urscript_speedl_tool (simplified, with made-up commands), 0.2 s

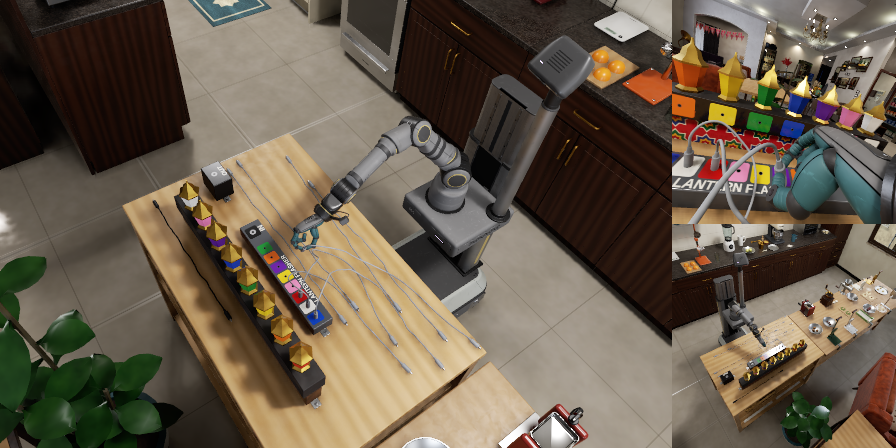R -28 1323 891, -9 84 -53, -97 -20 -16, 4, tips 14 26 90, 16 48 92, 6 38 53. Base. Camera 1444, 4 80 60, 100 -5 0

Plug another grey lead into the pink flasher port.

speedl(in_tool([0.051, 0.014, 0.056, -0.09, 0.45, 0.56]), a=5)
rq_move(255)
set_thumb([0.000, 0.000, 0.000])
set_index([0.000, 0.000, 0.000])
set_middle([0.000, 0.000, 0.000])
set_base([0.000, 0.000, 0.00])
